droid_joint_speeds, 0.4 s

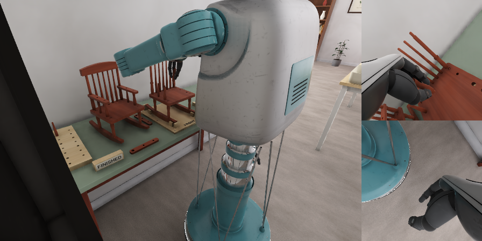R joints -13 22 -31 54 19 -32 15, 36 -299 458, -66 -6 -75, 74 7 -67, 24, tips 15 19 124, 16 74 126, 6 43 74. L joints 75 14 -83 118 25 -99 80, 448 -19 966, 16 2 -99, -97 19 -15, 9, tips 15 -34 124, 24 -58 126, 7 -58 125. Torso joints 311. Base. Camera -308 646 1260, 63 -60 -49, -69 -73 0

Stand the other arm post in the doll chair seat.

[-0.01, 0.01, 0.00, 0.02, -0.01, -0.01, 0.01, 0.74, 0.000, 0.000, 0.000, 0.000, 0.000, 0.000, 0.000, 0.000, 0.000, -0.15, -0.47, -0.30, -0.42, -0.31, 0.13, 0.12, 1.00, 0.000, 0.000, 0.000, 0.000, 0.000, 0.000, 0.000, 0.000, 0.000, -0.002, 0.000, 0.000, 0.000]
